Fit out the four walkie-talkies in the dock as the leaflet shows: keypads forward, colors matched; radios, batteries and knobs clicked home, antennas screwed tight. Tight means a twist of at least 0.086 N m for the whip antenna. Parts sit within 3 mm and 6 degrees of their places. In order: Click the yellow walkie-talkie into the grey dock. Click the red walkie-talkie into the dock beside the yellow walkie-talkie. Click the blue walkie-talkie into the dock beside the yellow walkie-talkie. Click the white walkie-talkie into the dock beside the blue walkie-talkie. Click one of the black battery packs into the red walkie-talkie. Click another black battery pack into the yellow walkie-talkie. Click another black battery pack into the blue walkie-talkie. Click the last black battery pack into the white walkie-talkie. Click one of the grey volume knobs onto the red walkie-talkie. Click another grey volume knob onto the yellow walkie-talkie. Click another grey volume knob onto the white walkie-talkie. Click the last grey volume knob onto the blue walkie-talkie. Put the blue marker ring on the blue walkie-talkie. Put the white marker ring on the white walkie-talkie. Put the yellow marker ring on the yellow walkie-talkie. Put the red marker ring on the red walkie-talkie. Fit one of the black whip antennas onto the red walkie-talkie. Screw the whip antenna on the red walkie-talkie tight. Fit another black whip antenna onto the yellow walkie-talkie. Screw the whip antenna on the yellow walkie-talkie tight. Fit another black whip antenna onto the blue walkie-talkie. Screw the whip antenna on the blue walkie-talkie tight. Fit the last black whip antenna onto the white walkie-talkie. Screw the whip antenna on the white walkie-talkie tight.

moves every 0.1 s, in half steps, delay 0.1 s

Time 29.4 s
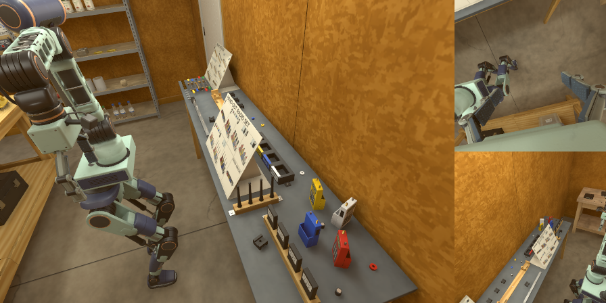C538 R403599358500600501525500403138e365533438

hold
R507504508500496500500
R518512521500490500489
R539526543500480500500
R559540568500470500469
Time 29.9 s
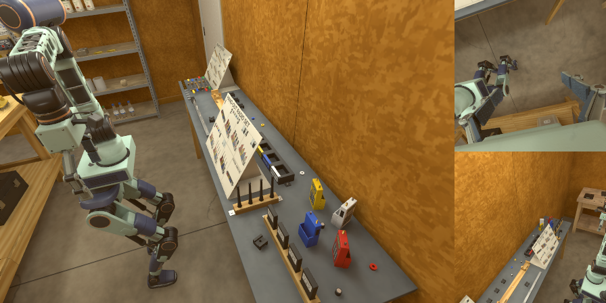C538 R406600361500600501530500405135e365533439

R572548583500462500500
R579552589500460500470
R578552587500460500500
R579552589500458500467
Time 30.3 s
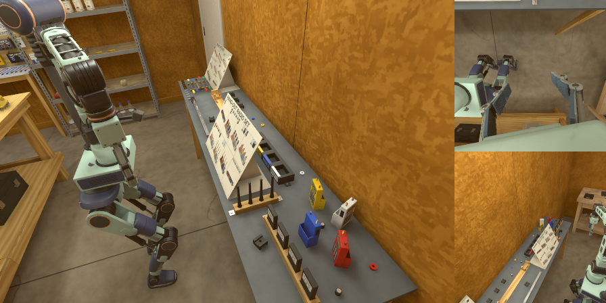C538 R421611379500600500555500417095e365531446

R579552589500458498500
R579552589500458498472
R577552589502460500500
R576552587502460500484
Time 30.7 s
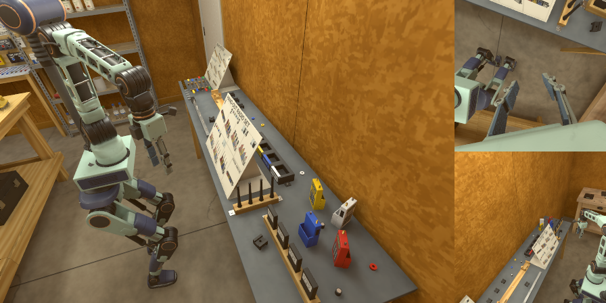C538 R438623399499600500579500438057e367531448

R576552587500460498500
R576550587500460498500
R561540570500468498500
R544528547502478498500
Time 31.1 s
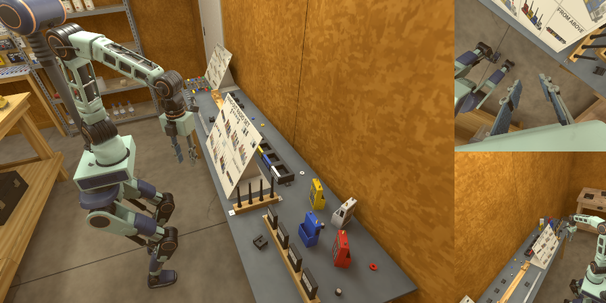C538 R454634418499600500593501464046e375533445

R524514526502488498500
hold
hold
hold
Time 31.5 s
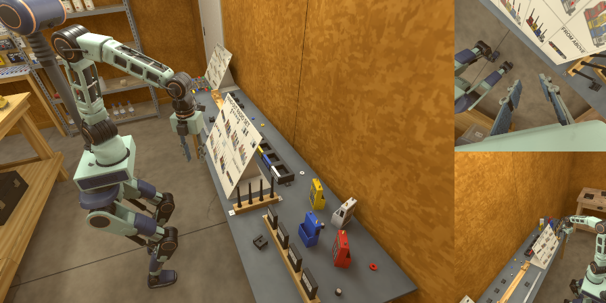C538 R459636423500600500596500471046e379534444

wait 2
R500500500
B502498500
B504494501
B507490501
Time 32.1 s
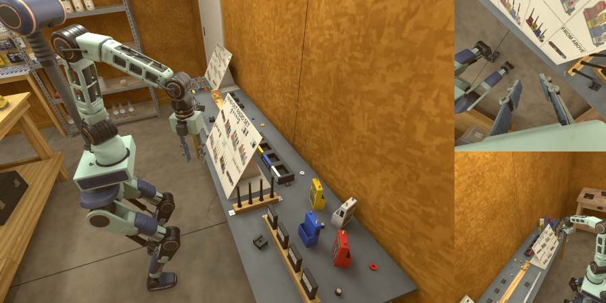C538 R459636422500600500596500471046e379534444

B510486501
B513482502
B516478503
B518475503
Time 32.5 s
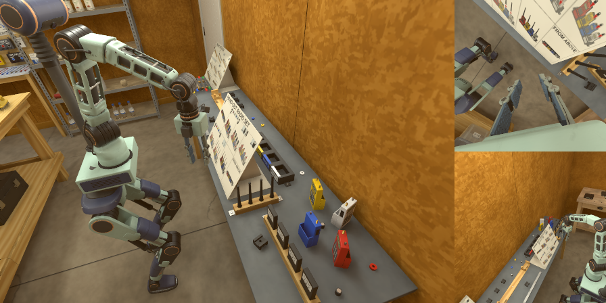C538 R464636418500600500596500471046e385534440

B520472503
B522470503
B524468503
B526465503
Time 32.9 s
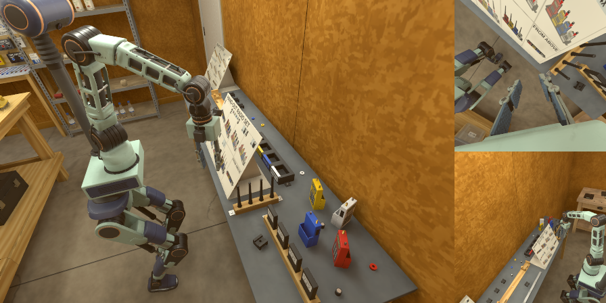C538 R476636410500600500596500472046e396534431

B526464504
B527463504
B528462504
B528461504
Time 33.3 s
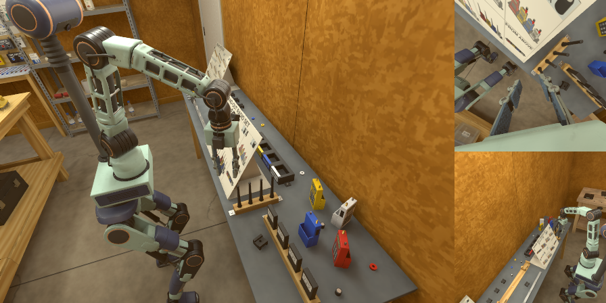C538 R491636399500600500596500473046e411534419

B528461504
B528462504
B527463504
B525465504
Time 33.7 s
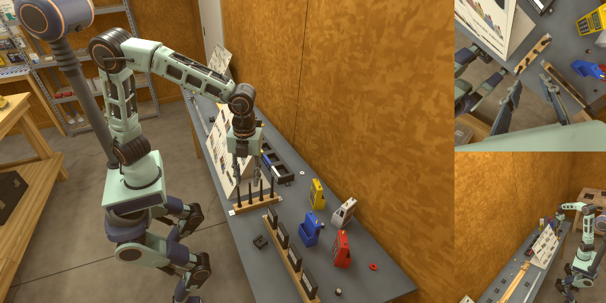C538 R508636388500600500597500474046e428534407

B524467504
B523469504
B521471503
B519474503
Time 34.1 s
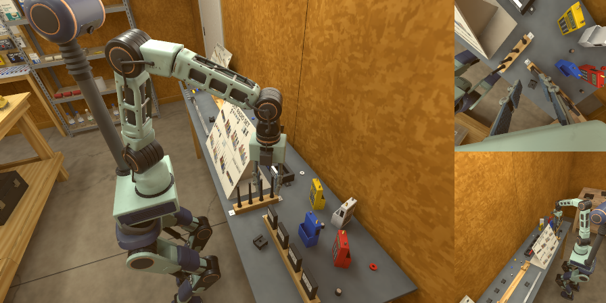C538 R523636378500600500597500475046e442534396

B517477502
B514481502
B511484502
B509488501
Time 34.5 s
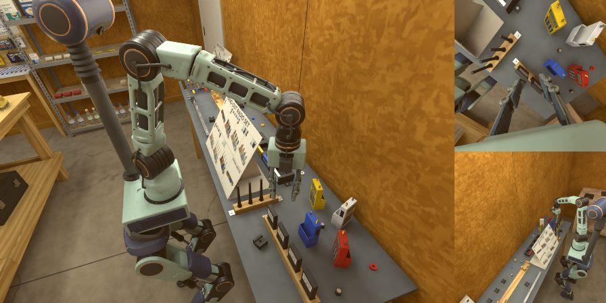C538 R533636371500600500597500476046e452534389

B506492501
B503496500
hold
hold
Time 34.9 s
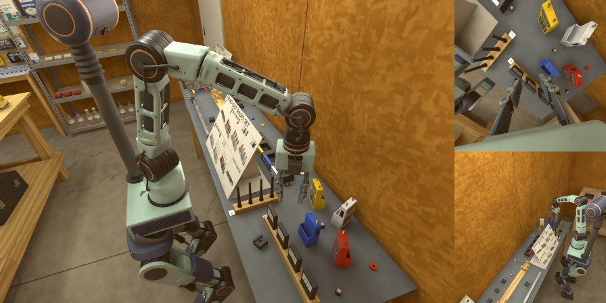C538 R537636369500600500597500476046e456534386

hold
hold
R502500502
R512502510500498500500
R526506524500494500500
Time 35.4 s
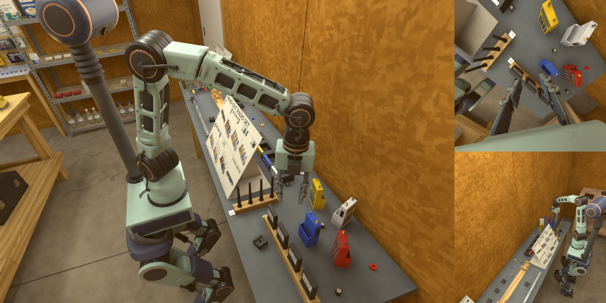C538 R537636369500600500597500476046e457535386

R549512543500488500500
R571516561500484500500
R583518571500482500500
R587520575500480498500
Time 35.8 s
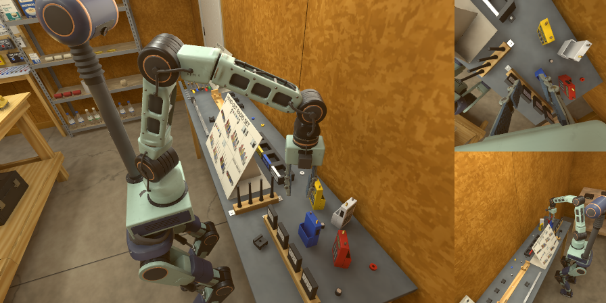C538 R547638378500600500599500484046e464537384

R583518573500480498500
R575516567500482498500
R557512549500488498500
R536508531500492498500
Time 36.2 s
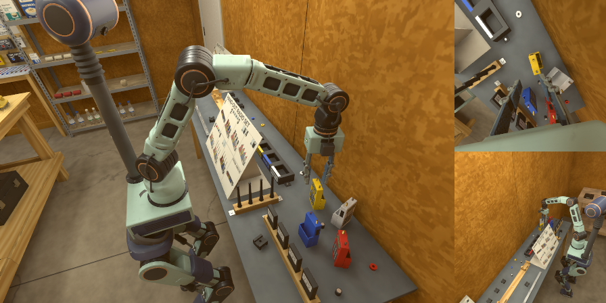C538 R564642393499600500600501498046e481546385

R518504514
hold
hold
R498498500
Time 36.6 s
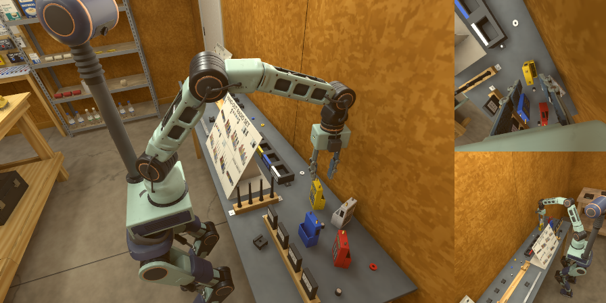C538 R570644397500600500600500502046e485549386

hold
R500500500
R498508502
R494520504
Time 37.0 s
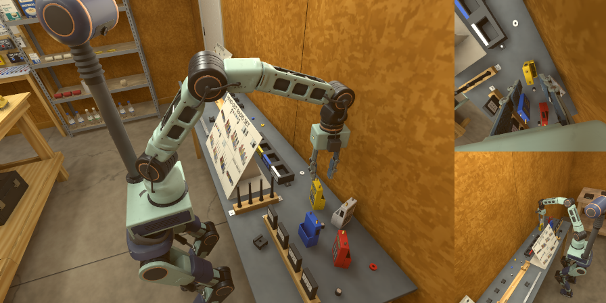C538 R569644398500600500600500502046e485548386

R492536506
R496552504500502500500
R498556502
R500546500
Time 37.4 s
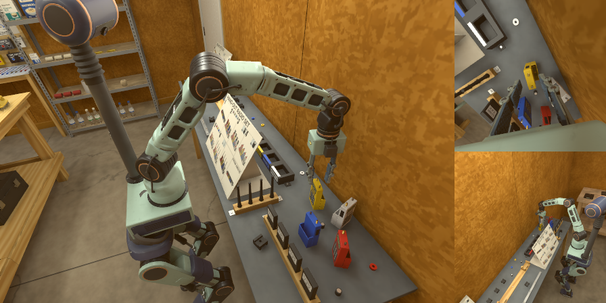C538 R568651398500600500600500501046e486549386

R500532500
R500516500
R500508500502500500460
R500502500502500500460
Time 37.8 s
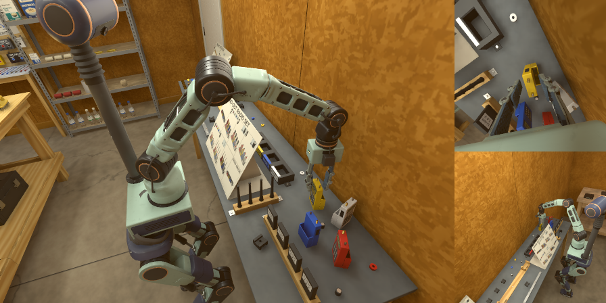C538 R568658398500600500600500501046e489551386

R500500500500500500460
R500500502500500498463
hold
R500500500500500500500
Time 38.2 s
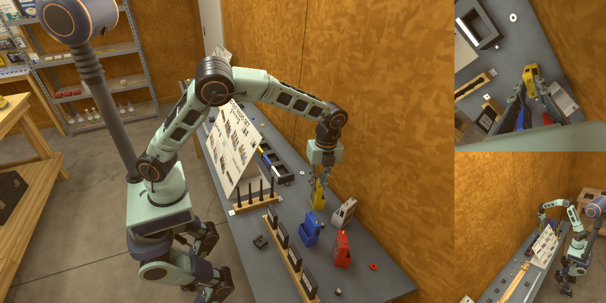C538 R568659399501600501600499501021e488551385

R500490500
R498474500
R494448510500498500500
R488424526
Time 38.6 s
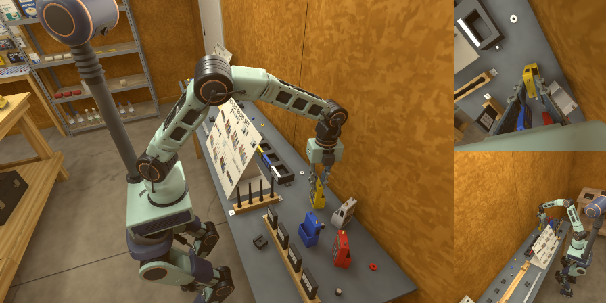C538 R568656399500600501600500501020e488550385

R479416552500494500500
R465430581500492500500
R455450601498490500500
R452470611498488502500
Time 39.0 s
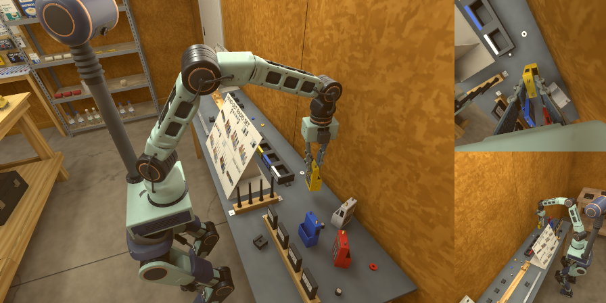C538 R563640409501600501600499505020e480544390

R452484613500488502500
R452494615502488502500
R448500617502488500500
R450504617502488500500
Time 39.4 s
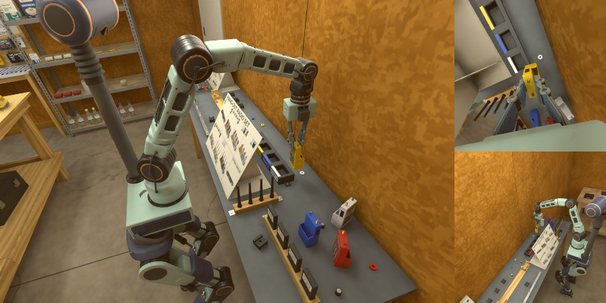C538 R553636434500600500599500514020e475541399

R450506617500488500500
R452510615500488500500
R450512617502488500500
R452512613502488502500e519514536
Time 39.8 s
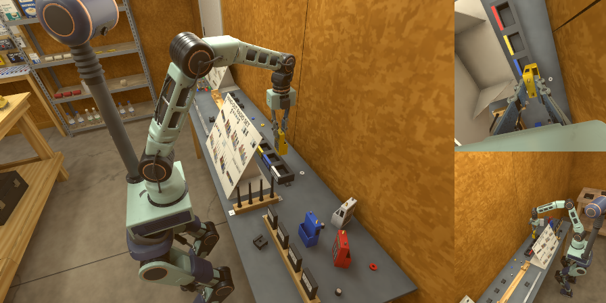C538 R542638459500600499597500522020e475541407

R459508593502490500500e518516532
R471506566502492500500e510512526
R483502538
R494500514
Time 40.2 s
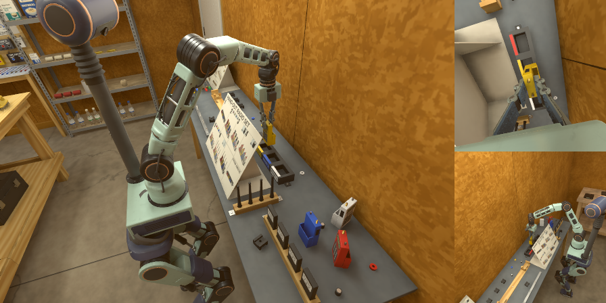C538 R533640479500600500595500530020e478544414

hold
hold
R498508498
R494516498
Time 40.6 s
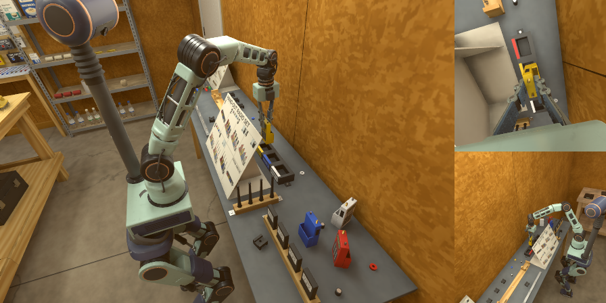C538 R532640481500600500595500530020e478544415

R492520498500502500500
R490520498
R490520498500502498500
R492518500
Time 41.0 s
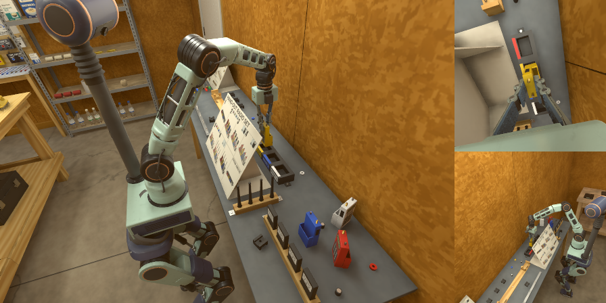C538 R530644480500600500596500529020e478544415

R496516500
R498516500
R500516500
R500516500
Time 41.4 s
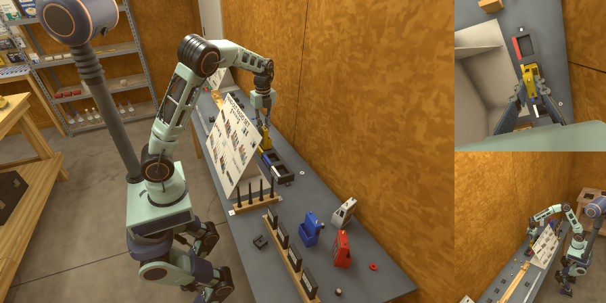C538 R529648480501600500596499529020e478545415

R500520500
R500524500
R500524500
R500524500
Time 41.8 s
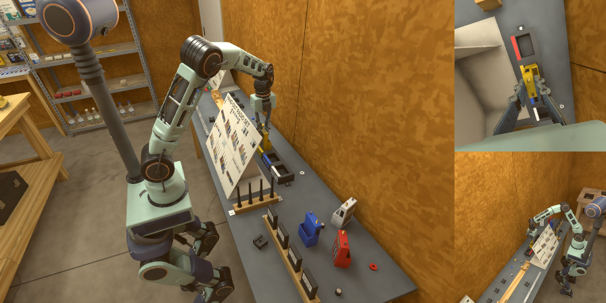C538 R529652480501600500596499529020e480546416

R500524500
R500524500
R500528500
R500530500
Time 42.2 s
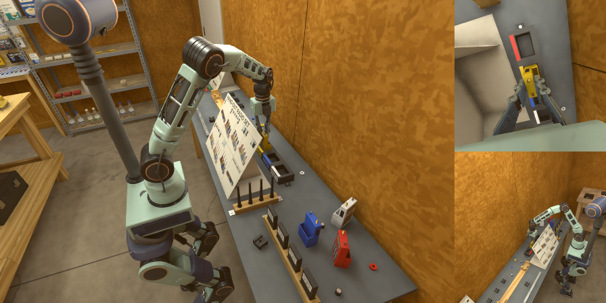C538 R529656480501600500596499529020e481547417

hold
R500532502
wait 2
R500512502
R498496502
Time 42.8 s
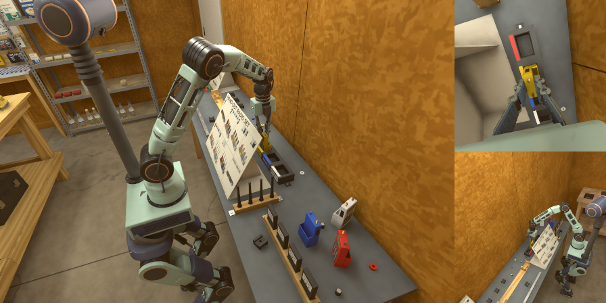C538 R529656480501600500596499529020e481547417

R498494502
R498492502
hold
hold
R498494502498500500516
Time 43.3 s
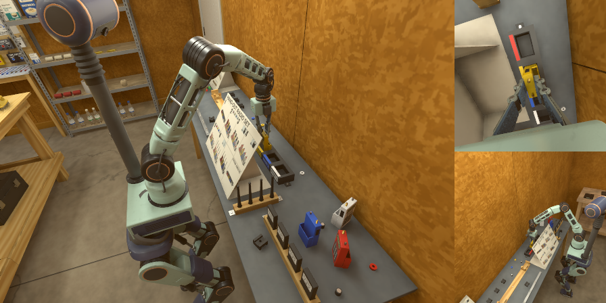C538 R529656480501600500596499529020e481546417

hold
hold
hold
R500492498
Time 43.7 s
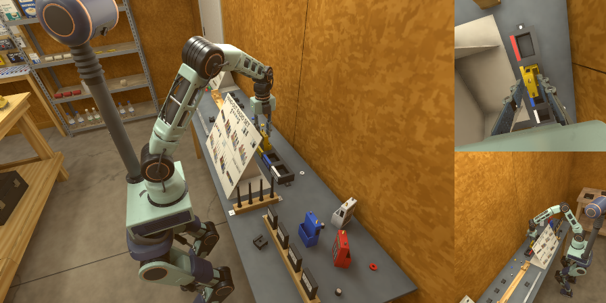C538 R529655481501600500596499529036e480546417

R500474500
R502452500
R502430498
R506424478500502500500
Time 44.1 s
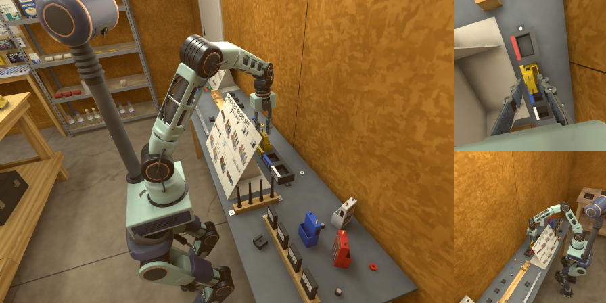C538 R529649480501600500596499529036e479545416

R513434446500506502500
R527454414500510502500
R534474389500512502500
R536488377500514500503
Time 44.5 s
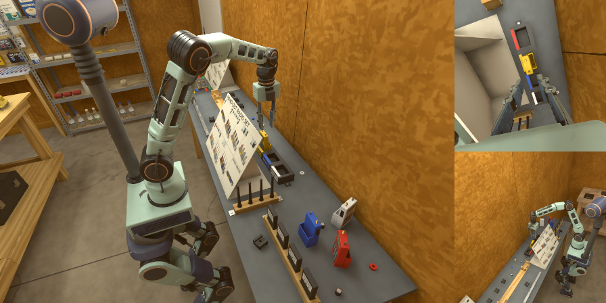C538 R532635470501600500597499525036e472540410

R538494373500514500503
R538498371500514500500
R538500373498514502500
R536500373498514502500
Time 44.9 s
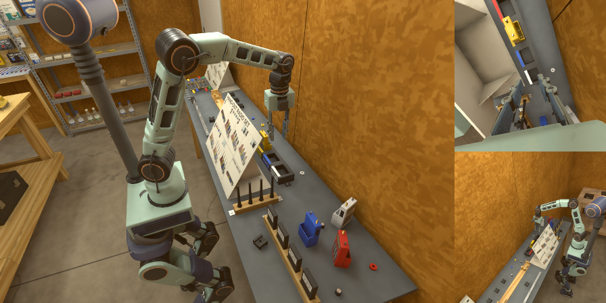C538 R541633443501600501599499515039e466537401

R538502375498512500500
R538504371498514500503
R538506371500514500500e517508460
R538508375500514500500
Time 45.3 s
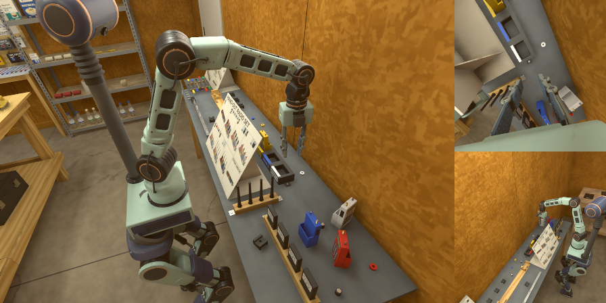C538 R549634415500600500600500504042e467537395

R538510375498514500500
R538514375498512500503
R538516375498512500500
R538518373498514498500
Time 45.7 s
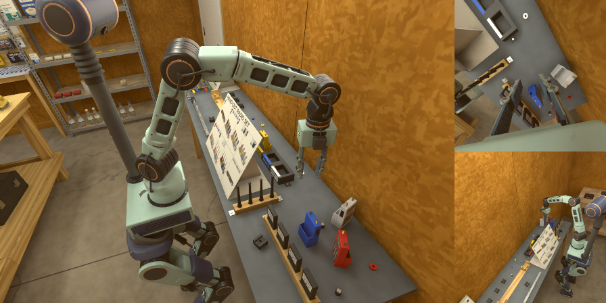C538 R557636388499600501600501495045e473541386

R536522379500514498500
R536526377500514500500
R536528379498512500500
R533524400498510498500
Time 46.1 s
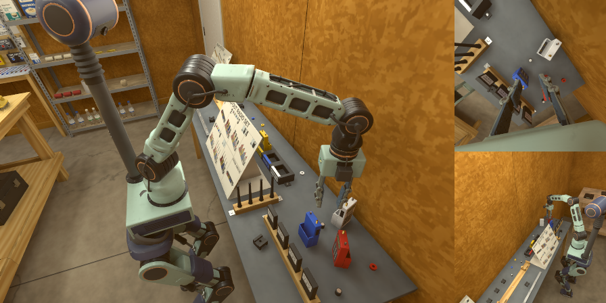C538 R566641361499600501599501484045e482549375

R521516430498508498500
R511510460
R506504486
hold
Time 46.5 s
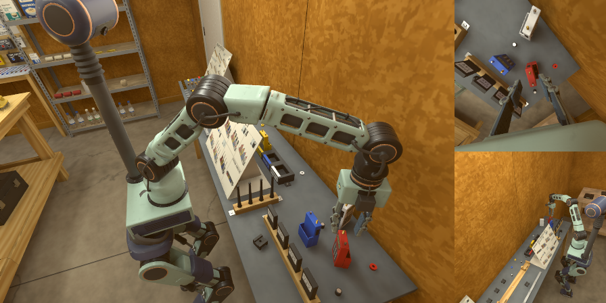C538 R571645344499600501598501479045e488556368

hold
R500500500
R500506500
R500518502
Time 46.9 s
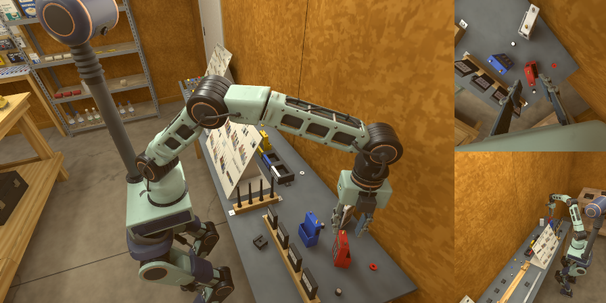C538 R571645344500600500598500479045e488556368

R500536502
R500550502
R500550500
R500540500
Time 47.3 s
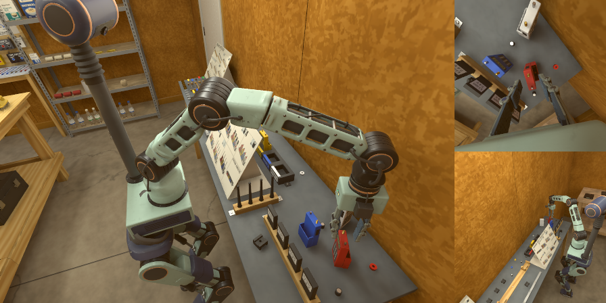C538 R571652345500600500598500479045e489558367

R500526500
R500516500
R500508500500500500460
R500502500500500500460
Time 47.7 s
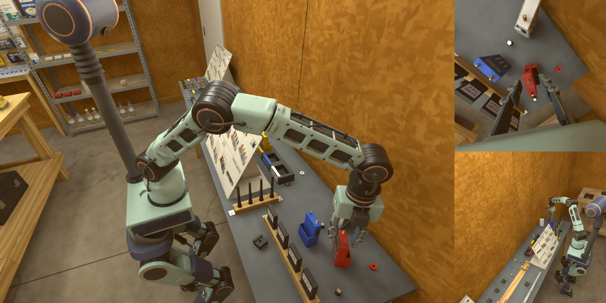C538 R571658345500600500598500479045e490559367

R500500500500500500460
R500500500500500500467
hold
hold
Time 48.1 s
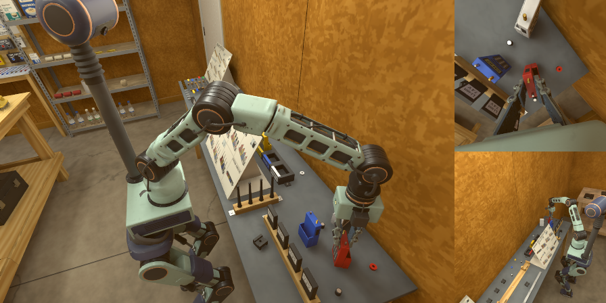C538 R571659345500600500598500479021e490559367

R500490500
R500472500
R500442504
R496410512
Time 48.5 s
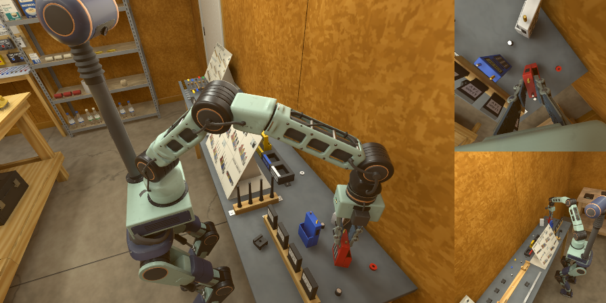C538 R571656345500600500598500479020e490559367

R490392532500498500500
R485390554500494500500
R477400574500492500500
R471418590500492500500
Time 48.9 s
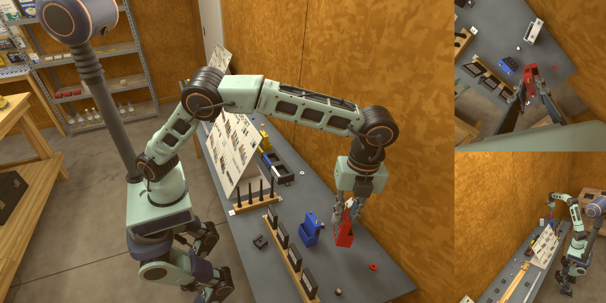C538 R569635351500600500598500481020e484551372

R468430604500492502500
R468442612500490502500
R466452617502488502500
R466458619502490500500
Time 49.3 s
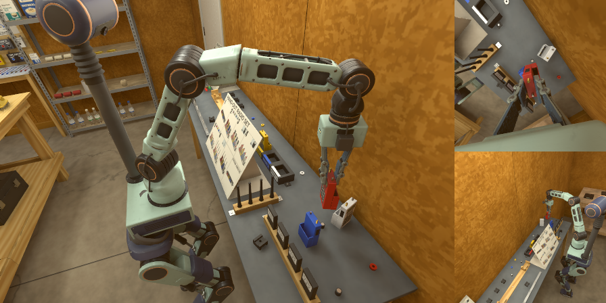C538 R562619373500600500599500487020e474542383

R466464617502490500500
R464466619500488502500
R464468619500488502500
R466472621502490500500
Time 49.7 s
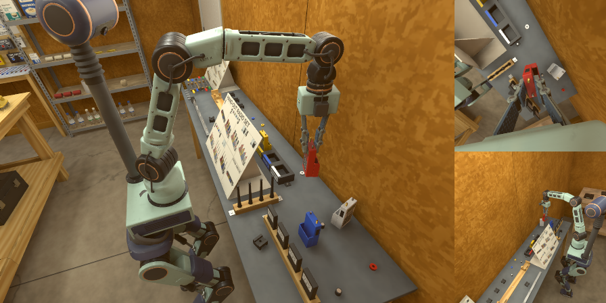C538 R554611398500600500600500496020e466537392

R466474621502490500500
R466476621502488500500e492498520
R464478625502488500500
R464480621500490502500
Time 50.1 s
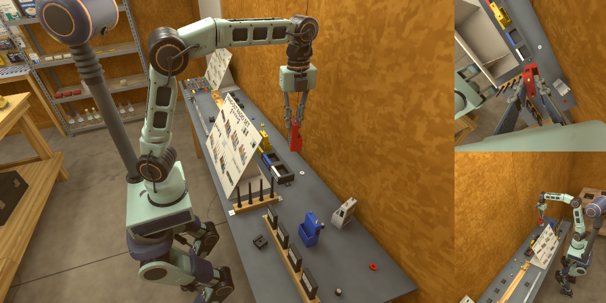C538 R547605425501600500600499504020e462535398

R464482623500488500500
R464488625502488500500
R464492625502488500500
R466496623502488500500
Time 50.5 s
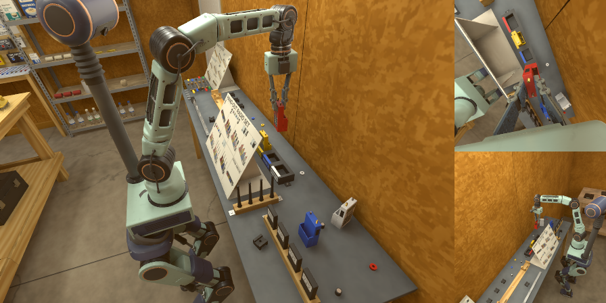C538 R537601455500600500599500513020e466537406

R464506625502488500500
R464518623502490500500
R464536619502490500500
R470556604502490500500
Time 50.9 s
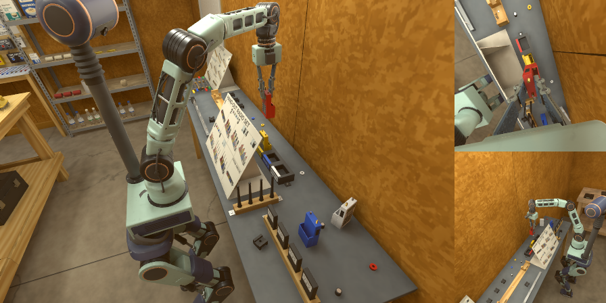C538 R530603478500600500598500521020e471540414

R475580586502492500500
R481604566502494500500
R489618544502494500500
R494620524
